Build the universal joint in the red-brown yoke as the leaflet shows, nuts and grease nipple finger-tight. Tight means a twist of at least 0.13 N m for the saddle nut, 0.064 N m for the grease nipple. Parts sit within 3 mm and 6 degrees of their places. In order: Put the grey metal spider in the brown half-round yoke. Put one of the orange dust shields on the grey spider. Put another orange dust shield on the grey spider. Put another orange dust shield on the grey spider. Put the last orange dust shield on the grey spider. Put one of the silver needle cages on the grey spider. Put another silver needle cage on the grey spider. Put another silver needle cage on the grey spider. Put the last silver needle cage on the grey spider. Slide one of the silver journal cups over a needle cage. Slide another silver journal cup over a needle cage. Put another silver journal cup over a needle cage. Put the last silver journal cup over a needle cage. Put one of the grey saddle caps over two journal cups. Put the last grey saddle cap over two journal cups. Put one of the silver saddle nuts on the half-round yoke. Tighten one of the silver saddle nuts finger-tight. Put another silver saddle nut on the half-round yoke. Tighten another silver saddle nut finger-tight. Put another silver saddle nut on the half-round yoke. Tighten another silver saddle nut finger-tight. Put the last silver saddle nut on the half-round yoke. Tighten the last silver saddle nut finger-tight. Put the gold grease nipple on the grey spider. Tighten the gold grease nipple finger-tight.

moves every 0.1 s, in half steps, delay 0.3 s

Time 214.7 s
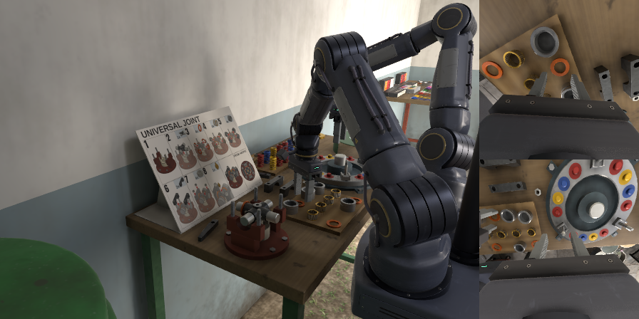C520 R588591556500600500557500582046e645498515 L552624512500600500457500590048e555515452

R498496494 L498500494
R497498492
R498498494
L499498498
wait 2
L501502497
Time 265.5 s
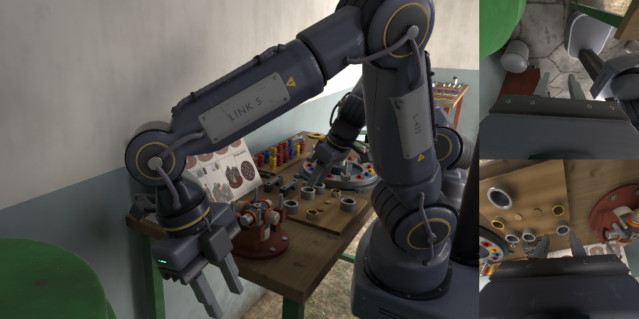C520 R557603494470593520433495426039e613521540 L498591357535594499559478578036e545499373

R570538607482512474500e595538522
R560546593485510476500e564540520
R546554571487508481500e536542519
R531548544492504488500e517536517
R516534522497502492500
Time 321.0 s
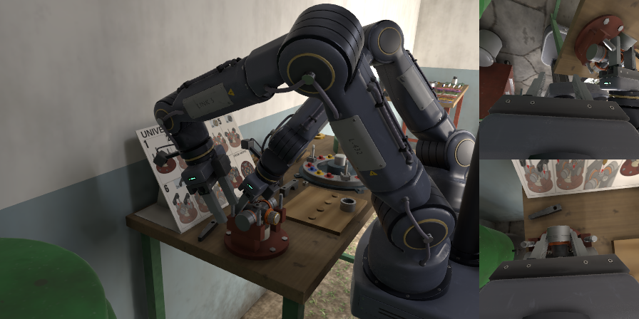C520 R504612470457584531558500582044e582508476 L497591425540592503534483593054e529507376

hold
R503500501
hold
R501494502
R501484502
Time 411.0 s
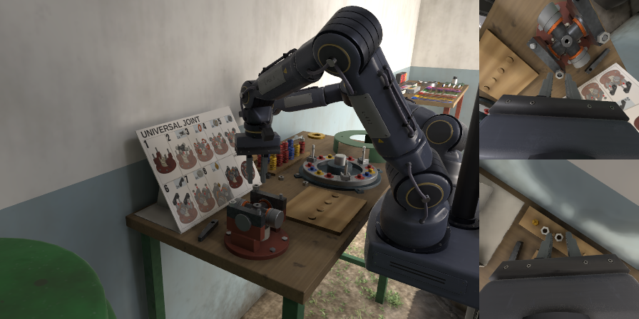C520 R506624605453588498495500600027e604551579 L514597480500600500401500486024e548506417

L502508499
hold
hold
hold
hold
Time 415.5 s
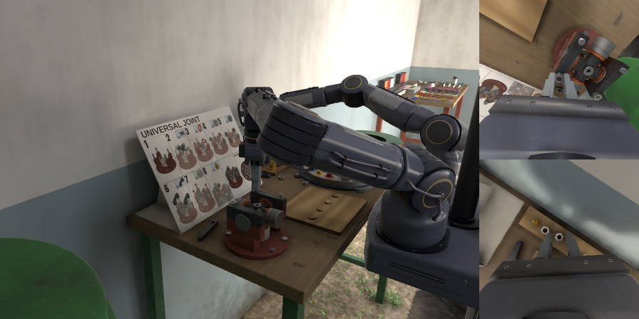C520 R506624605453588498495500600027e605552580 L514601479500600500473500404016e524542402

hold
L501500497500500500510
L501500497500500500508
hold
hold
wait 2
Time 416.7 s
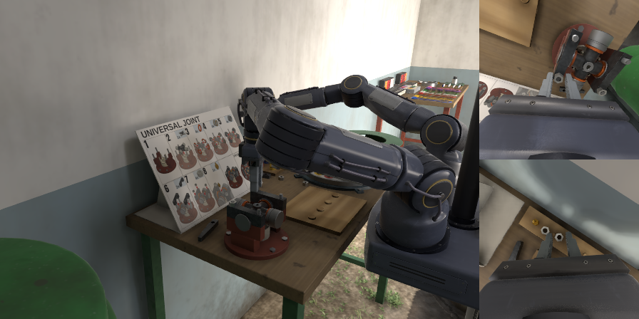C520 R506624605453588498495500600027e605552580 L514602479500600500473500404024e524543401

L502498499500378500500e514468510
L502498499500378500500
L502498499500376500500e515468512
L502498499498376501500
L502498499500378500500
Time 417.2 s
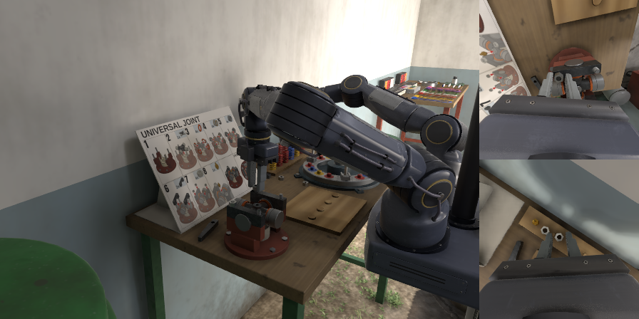C520 R506624605453588498495500600027e605552580 L514601479500600500572500430024e528534402

L502498499500378500500e518468515
L502498499500376500500
L502498499500376500500e516472516
L502498499500376500500
L502498499500376500500e517474517
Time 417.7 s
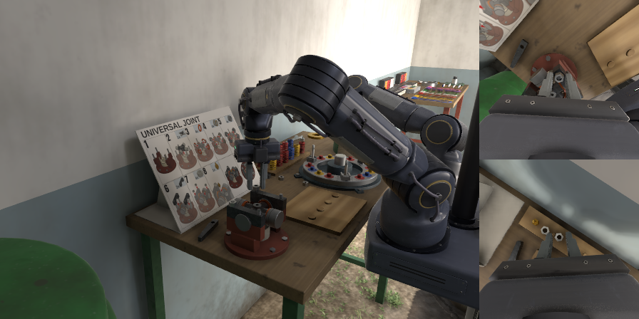C520 R506624605453588498495500600027e605552580 L514601479500600499595500531024e533524406

L502498499500378500500
L502498499500378500500e517476517
L502498499500378500500
L502498499500378500500e514480516
L502498499500374500500
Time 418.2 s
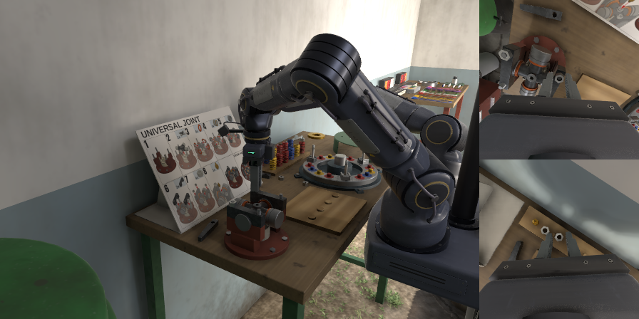C520 R506624605453588498495500600027e605552580 L514601479501600500515500599024e538516410

L502498499500376500500e514484516
L502498499500378500500
L502500499500376500500
L502498499498378501500e512486515
L504498499498404501500
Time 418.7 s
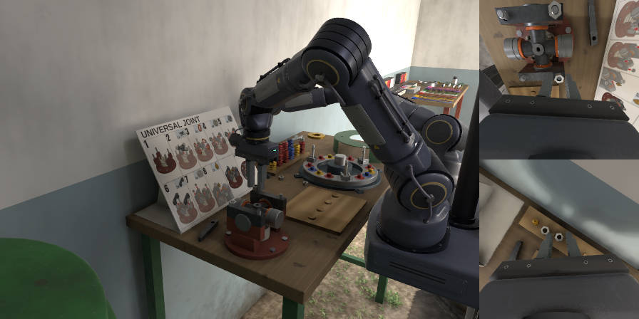C520 R506624605453588498495500600027e605552580 L514601479501600500419501559024e543510414

L502498499501450502500
hold
hold
L501500497500500500485
hold
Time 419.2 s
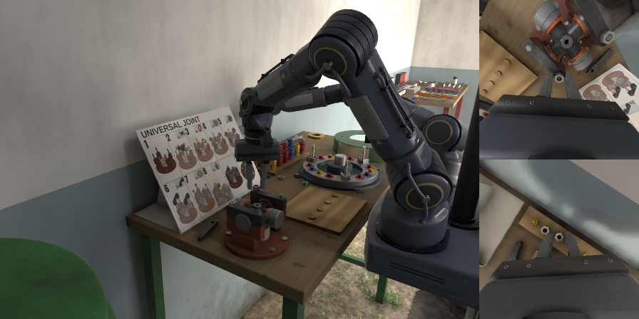C520 R506624605453588498495500600027e605552580 L514601479500600501401500487024e547507417

hold
hold
hold
L502498499
L502498499500508500500
L502498499500550500500
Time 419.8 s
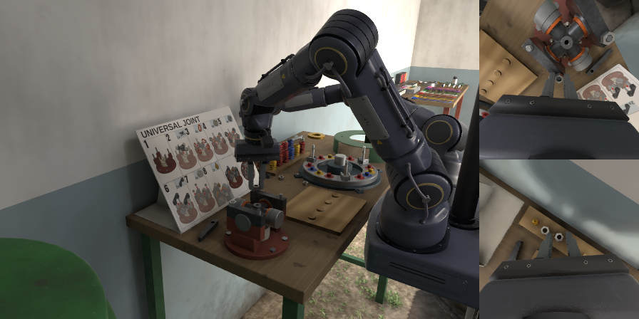C520 R506624605453588498495500600027e605552580 L514601479500600501401500486016e547507417

L502498499500594500500e481516490
L502498499500618500500
L502498499500624500500
L504498499500624500500e478522486
L504498499500624500500
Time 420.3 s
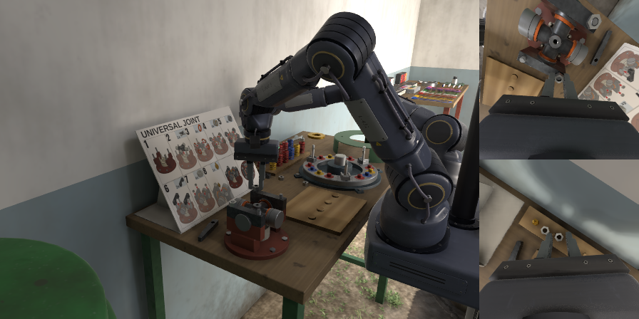C520 R506624605453588498495500600027e605552580 L514601479500600500404500529016e545508416

L504498499500626500500e477528483
L504498499500622500500
L504498499500624500500
L504498499500624500500e476530485
L504498499500622500500
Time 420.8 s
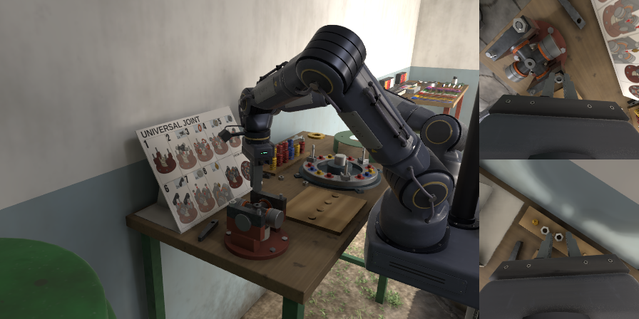C520 R506624605453588498495500600027e605552580 L513601479500600500483500598016e541513412

L504498499500626500500e473536484
L503498497500622500500
L503498497500624500500e474538486
L503498497500622500500
L503498497500624500500e475540490
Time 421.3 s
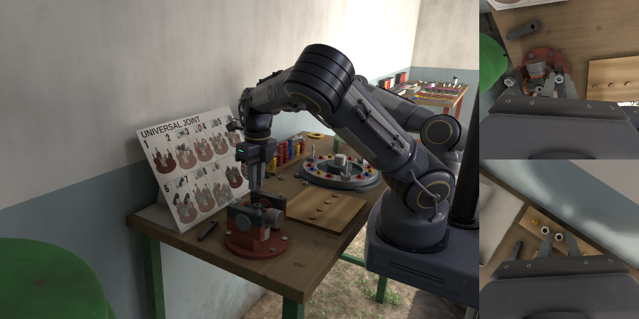C520 R506624605453588498495500600027e605552580 L514601480500600500580500560016e536520408

L503498497500624500500
L503498497500624500500e478542491
L501498497498622501500
L501498497500622500500e478542497
L501498497500624500500
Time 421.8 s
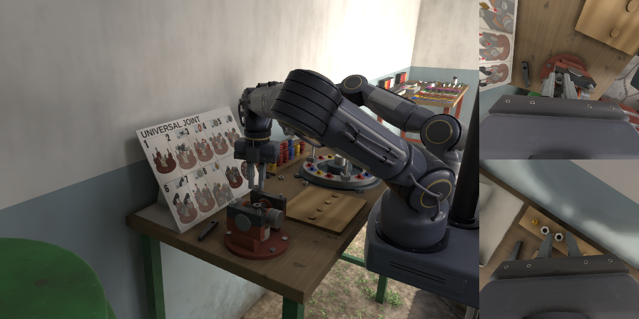C520 R506624605453588498495500600027e605552580 L514602480500600500590500457016e530529404

L501498497500622500500e480542497
L501498497501624502500
L501498497501618502500e483540500
L501498497500576500500
hold
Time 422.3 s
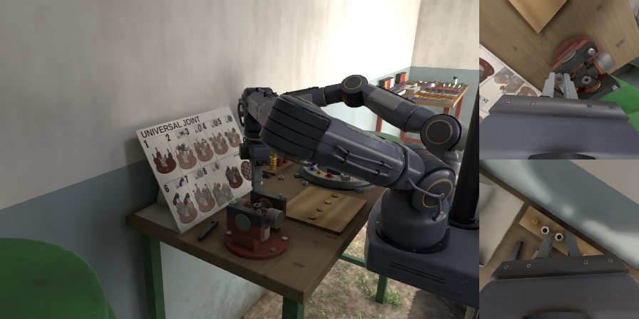C520 R506624605453588498495500600027e605552580 L514602479500600500504500400016e525539402

hold
hold
L502498499500500500510
L502498499500500500508
hold
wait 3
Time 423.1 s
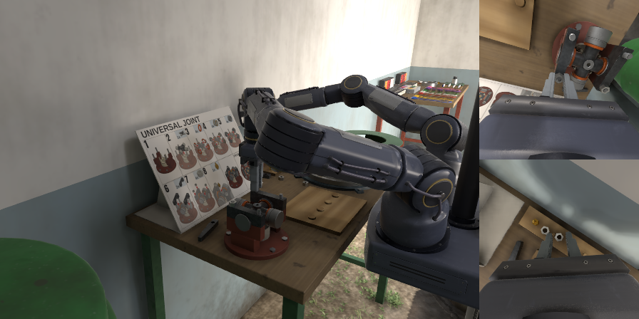C520 R506624605453588498495500600027e605552580 L514602479500600500460500408016e523545401

hold
hold
L502498499500474500500
L502498499500428500500e508480504
L502498499500392500500
L502498499498378501500e513464506
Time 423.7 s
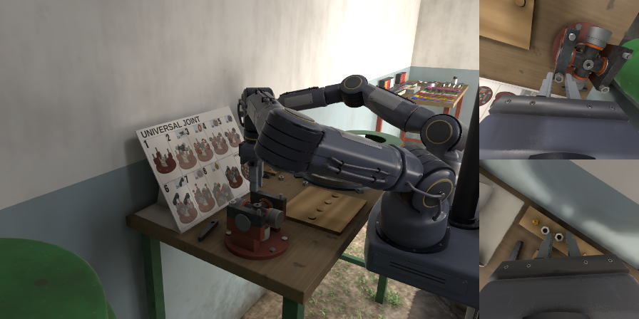C520 R506624605453588498495500600027e605552580 L514602479500600500461500408024e523544401

L502498499498378501500
L502498499501376502500e516464509
L504498499501378502500
L504498499500376500500e517466511
L502498499500376500500
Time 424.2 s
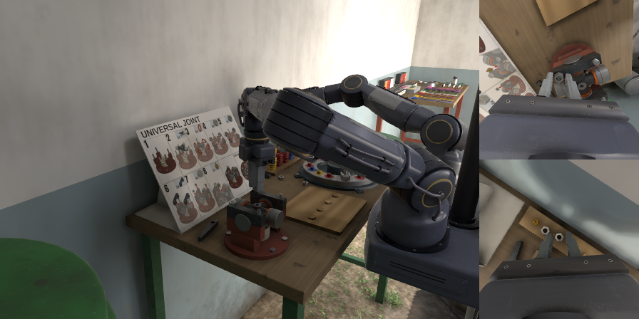C520 R506624605453588498495500600027e605552580 L514602479500600500553500415024e527536402

L502500499500378500500e515470514
L502498499500376500500
L502498499500376500500e516470516
L502498499500376500500
L502498499500378500500e516472516
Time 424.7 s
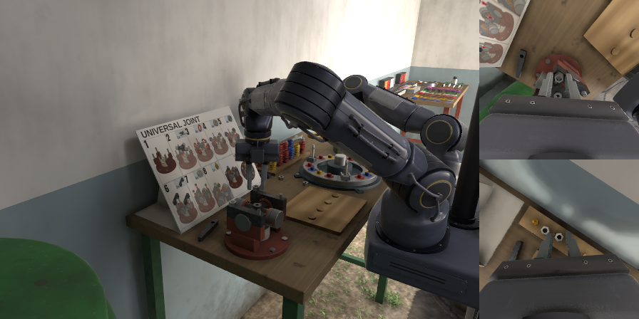C520 R506624605453588498495500600027e605552580 L514602479500600499600500508024e532527405

L502498499500378500500
L502498499500378500500e517476517
L502498499500378500500
L502498499500378500500e516478516
L502498499501376502500
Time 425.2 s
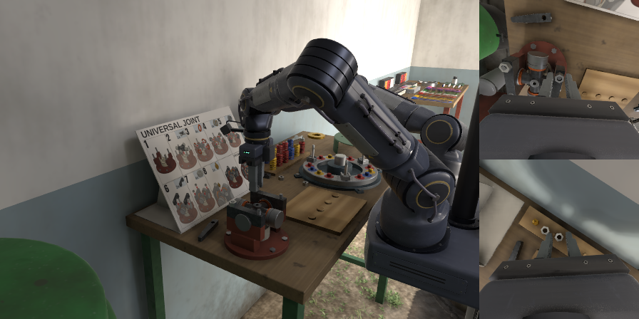C520 R506624605453588498495500600027e605552580 L514602479500600499538500593024e537518409

L502498499501378502500
L504498499500376500500e514482516
L504498499500376500500
L502500499500376500500
L502498499500376500500e512486517
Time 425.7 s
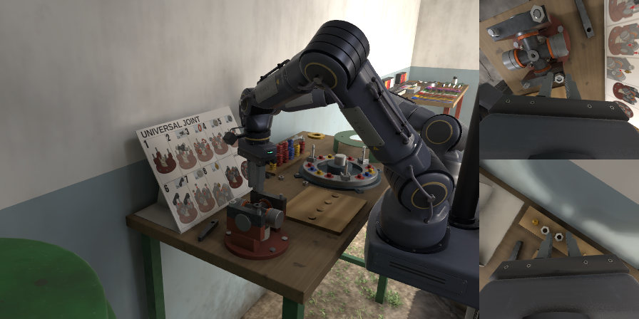C520 R506624605453588498495500600027e605552580 L514602479500600500436500577024e542511413

L502498499500402500500
L502498499500450500500
hold
hold
hold
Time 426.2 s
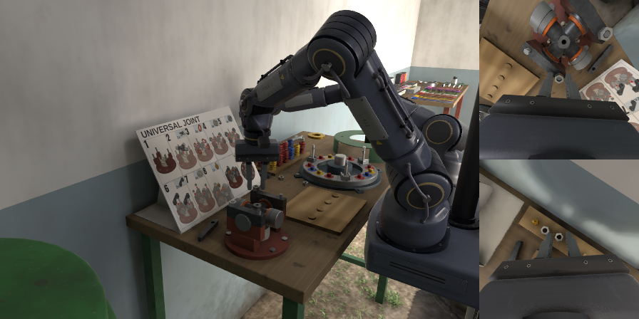C520 R506624605453588498495500600027e605552580 L514602479500600500400500490024e546507417

L501500497500500500485
hold
hold
L502498499
hold
hold
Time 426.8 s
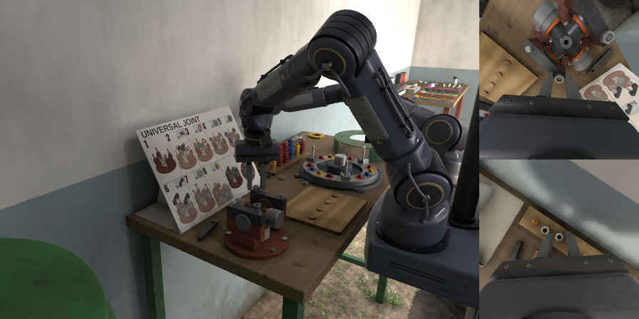C520 R506624605453588498495500600027e605552580 L514602479501600500401501489024e546507417

L502498499501526502500
L502498499501572502500
L502498499500608500500e482518485
L502498499500624500500
L504498499500624500500e477524483
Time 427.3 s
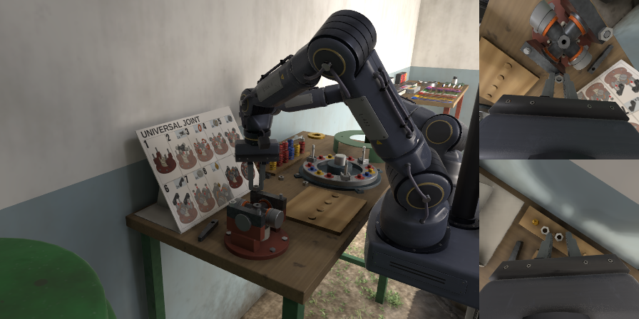C520 R506624605453588498495500600027e605552580 L514602479500600500400500501016e546507417

L504498499500624500500
L504498499500624500500
L504498499500624500500e478526485
L504498499500622500500
L504498499500622500500e475532483
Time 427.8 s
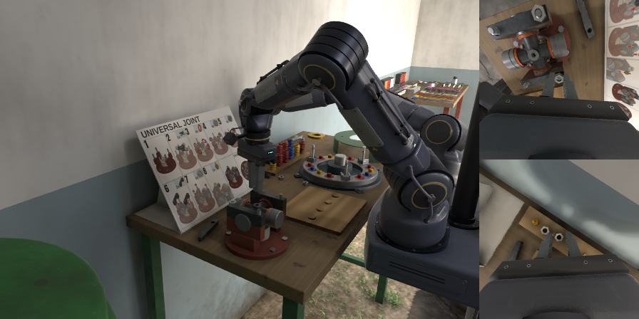C520 R506624605453588498495500600027e605552580 L513602479500600500454500589016e542512413

L504498499500622500500
L504498499500624500500
L503498497500624500500e476536485
L503498497500624500500
L503498497500624500500e474540486
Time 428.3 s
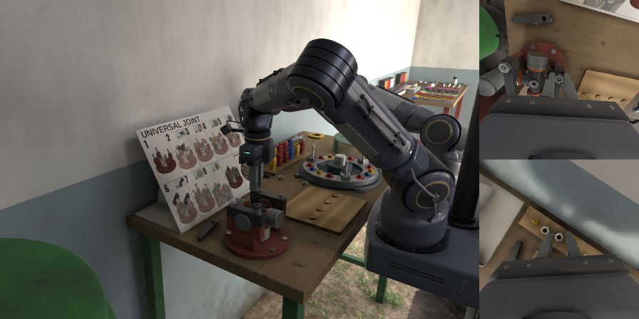C520 R506624605453588498495500600027e605552580 L513602480500600500557500582016e537518409

L503498497500624500500
L503498497500624500500e475542490
L503498497498624501500
L503498497498626501500e476542493
L501498497500624500500
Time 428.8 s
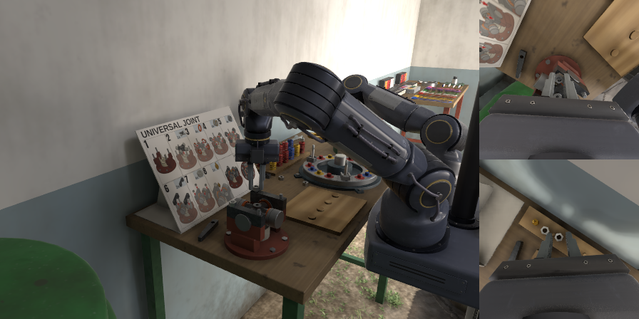C520 R506624605453588498495500600027e605552580 L514602480500600500599500488016e532527405

L501498497500624500500e479542495
L501498497500624500500
L501498497500622500500e482542496
L501498497501622502500
L501498497500598500500e485534501
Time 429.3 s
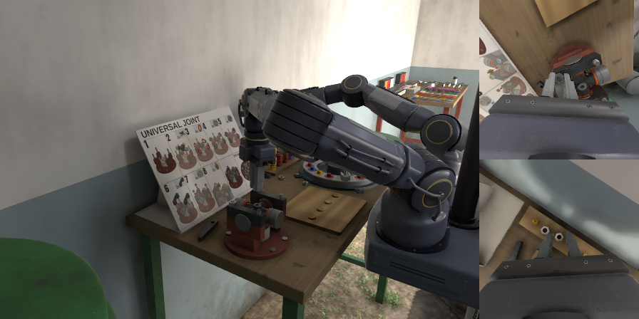C520 R506624605453588498495500600027e605552580 L514602479500600500534500406016e526537402

L501498497500552500500
hold
hold
hold
L502498499500498500510
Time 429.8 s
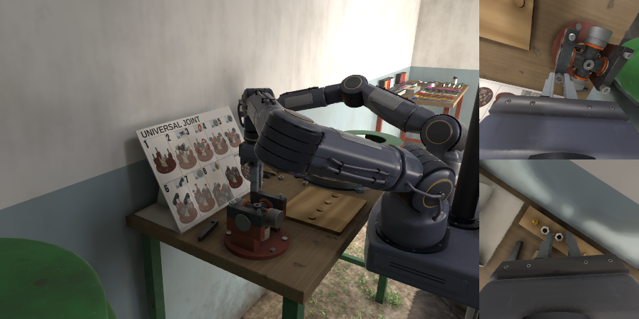C520 R506624605453588498495500600027e605552580 L514602479500600500458500409016e523545401

L502498499500498500508
hold
hold
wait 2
L502498499500474500500
L502498499500428500500e508478504
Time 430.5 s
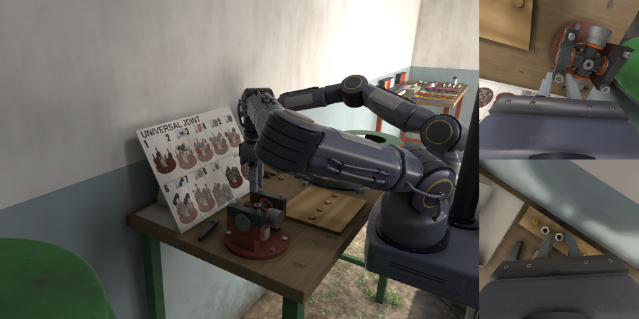C520 R506624605453588498495500600027e605552580 L514602479500600500459500409026e523545401

L502498499500392500500
L502498499498380501500e513466506
L502498499498376501500
L502498499500378500500e513468508
L502498499501374502500
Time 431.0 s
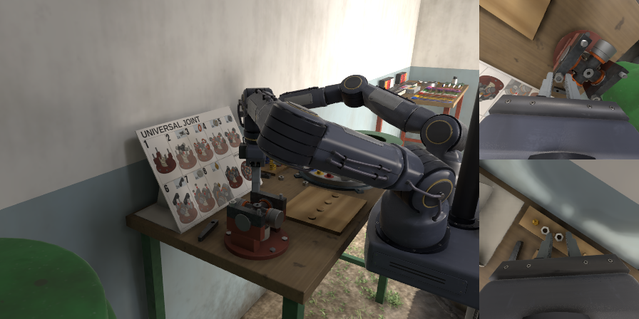C520 R506624605453588498495500600027e605552580 L514602479500600500500500400024e525541401

L504500499500376500500e517466511
L504498499500376500500
L502498499500376500500e515468514
L502498499500376500500
L502500499500376500500e516470516
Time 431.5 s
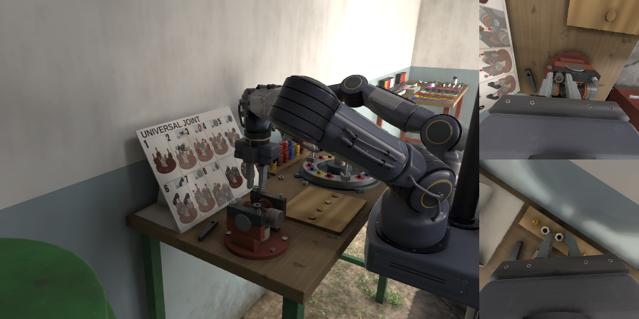C520 R506624605453588498495500600027e605552580 L514602479500600500589500454024e529531403

L502498499500378500500
L502498499500378500500e517472517
L502496499500378500500
L502498499500376500500e517474517
L502498499500378500500
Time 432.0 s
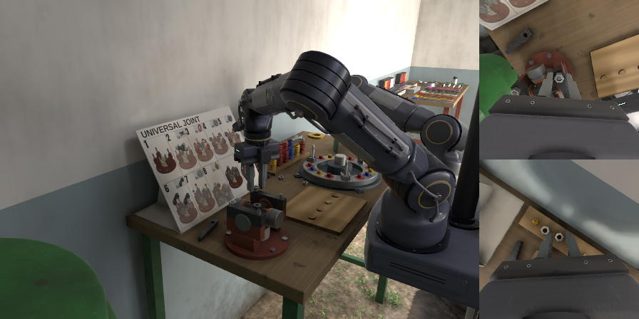C520 R506624605453588498495500600027e605552580 L514602479500600500582500558024e535522407

L502498499500376500500e515478518
L502498499500376500500
L502498499500376500500e514482516
L504498499500376500500
L502498499500378500500
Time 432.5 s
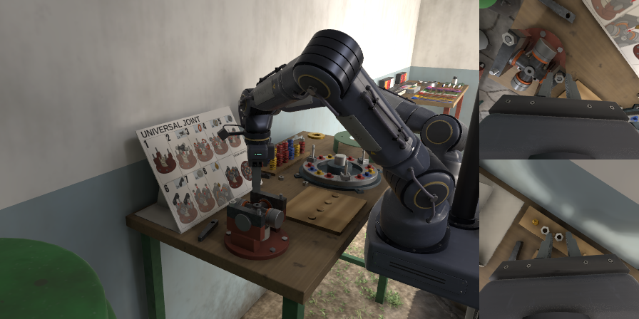C520 R506624605453588498495500600027e605552580 L514602479501600500487500599024e540514411

L502498499500376500500e512484517
L502498499500378500500
L502500499500404500500
L502500499500452500500
L502498499500486500500
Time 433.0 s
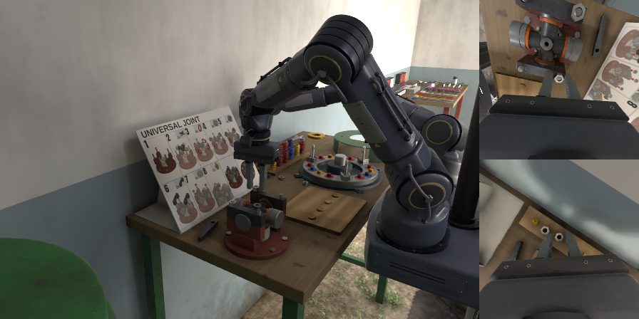C520 R506624605453588498495500600027e605552580 L514602479501600500406501533024e544509415

hold
hold
L502498499501500502485
hold
hold
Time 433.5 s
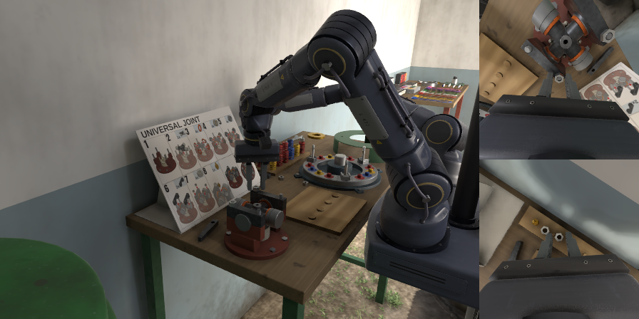C520 R506624605453588498495500600027e605552580 L514602479501600501400501490024e546507417

hold
hold
hold
L502500499500526500500
L502500499500574500500e484516491
L504500499500610500500
